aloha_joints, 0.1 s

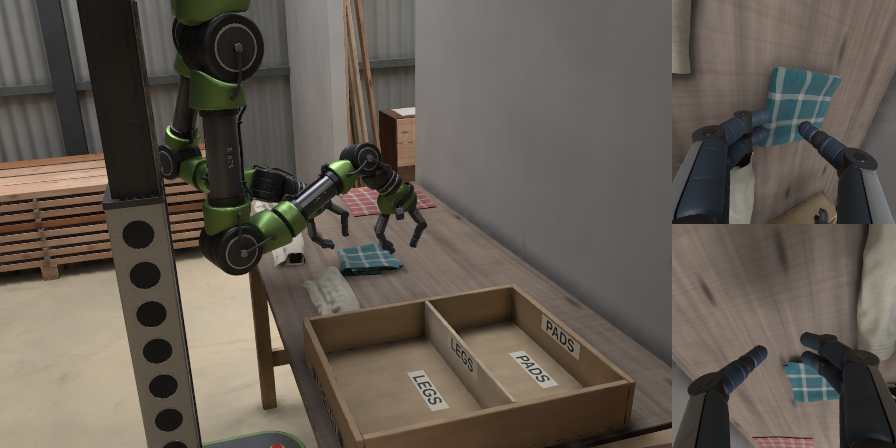R joints -20 -9 125 -19 -73 -148, 461 -111 126, 12 8 -99, -98 19 -11, 36, tips 0 -27 145, 12 26 147, -12 26 147. L joints -54 -33 126 -64 -58 -107, 353 84 85, 49 0 -87, 87 1 49, 30, tips 0 25 145, 12 -23 146, -12 -23 146. Torso joints 711. Base. Camera -13 -1382 685, 23 91 -35, 97 -26 -4
[-0.938, -0.578, 2.191, -1.111, -1.008, -1.860, 0.24, 0.000, 0.025, 0.145, 0.012, -0.023, 0.146, -0.012, -0.023, 0.146, -0.355, -0.162, 2.175, -0.325, -1.266, -2.591, 0.29, 0.000, -0.027, 0.145, 0.012, 0.026, 0.147, -0.012, 0.026, 0.147, 0.711, 0.000, 0.000, 0.000]

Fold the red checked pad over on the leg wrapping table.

[-0.758, -0.507, 2.294, -0.817, -1.064, -2.183, 0.24, 0.000, 0.024, 0.145, 0.012, -0.023, 0.146, -0.012, -0.023, 0.146, -0.414, -0.115, 2.155, -0.342, -1.314, -2.611, 0.29, 0.000, -0.027, 0.146, 0.012, 0.025, 0.147, -0.012, 0.026, 0.147, 0.711, 0.000, 0.000, 0.000]
